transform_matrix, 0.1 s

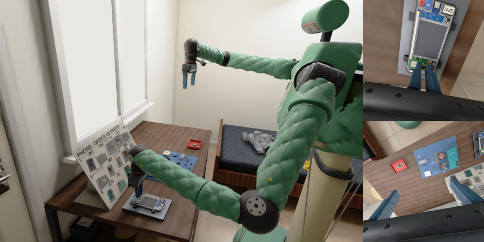R 681 82 504, 0 0 -100, 0 100 0, 110. L 706 551 63, 0 0 -100, -14 99 0, 10. Camera 262 1160 720, 36 -86 -36, -91 -41 6
right matrix: -1.000 0.000 -0.002 0.681 0.000 1.000 -0.002 0.082 0.002 -0.002 -1.000 0.504; gripper: 0.110
left matrix: -0.990 -0.140 0.001 0.706 -0.140 0.990 0.003 0.551 -0.002 0.003 -1.000 0.063; gripper: 0.010

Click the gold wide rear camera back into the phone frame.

right matrix: -1.000 0.000 -0.003 0.681 0.000 1.000 -0.003 0.082 0.003 -0.003 -1.000 0.504
left matrix: -0.990 -0.140 0.003 0.710 -0.140 0.990 0.007 0.573 -0.004 0.006 -1.000 0.055; gripper: 0.000
